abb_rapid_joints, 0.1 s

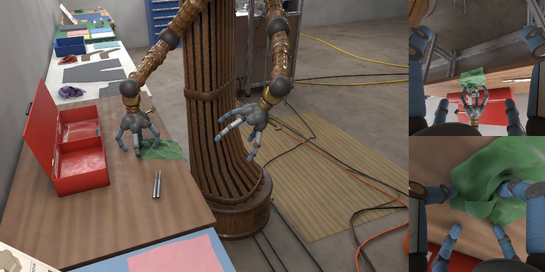R joints 10 -46 67 98 42 -80 -22, -169 -626 868, 0 0 -100, 57 -82 0, 103, tips 0 -60 178, 63 0 178, 0 62 178, -61 0 178. L joints -54 48 -37 34 63 -77 -139, 244 -494 943, -53 -20 -82, 79 -46 -40, 195, tips 0 109 179, 110 0 179, 0 -110 179, -110 0 179. Torso joints 602. Base. Camera 654 -1505 1599, -42 75 -51, 88 47 -3
T_ROB_R: MoveAbsJ [9.8,-45.6,67.0,98.3,42.0,-79.7,-22.2], vmax, fine, tool0;
T_ROB_R: g_MoveTo 102.9;
T_ROB_R: Set_thumb [0.0,-60.3,177.9];
T_ROB_R: Set_index [62.6,0.1,178.0];
T_ROB_R: Set_middle [0.0,62.2,177.8];
T_ROB_R: Set_ring [-60.6,0.3,177.9];
T_ROB_L: MoveAbsJ [-54.0,47.9,-36.6,34.2,62.7,-76.8,-139.1], vmax, fine, tool0;
T_ROB_L: g_MoveTo 195.4;
T_ROB_L: Set_thumb [0.0,109.4,179.1];
T_ROB_L: Set_index [109.7,0.1,179.0];
T_ROB_L: Set_middle [0.0,-110.0,179.1];
T_ROB_L: Set_ring [-109.9,0.0,179.1];
Set_torso [601.7];
Set_base [0.0,0.0,0.0];

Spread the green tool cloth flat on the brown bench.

T_ROB_R: MoveAbsJ [9.6,-45.4,67.1,97.8,41.9,-79.2,-22.4], vmax, fine, tool0;
T_ROB_R: g_MoveTo 108.3;
T_ROB_R: Set_thumb [0.0,-65.4,178.9];
T_ROB_R: Set_index [66.2,0.0,179.0];
T_ROB_R: Set_middle [0.0,66.7,178.8];
T_ROB_R: Set_ring [-66.1,0.3,178.9];
T_ROB_L: MoveAbsJ [-54.1,47.9,-36.6,34.1,62.7,-76.8,-139.1], vmax, fine, tool0;
T_ROB_L: Set_thumb [0.0,109.3,179.1];
T_ROB_L: Set_index [109.6,0.1,179.1];
T_ROB_L: Set_middle [0.0,-109.9,179.2];
T_ROB_L: Set_ring [-109.8,0.0,179.2];
Set_base [-0.1,-0.1,0.0];
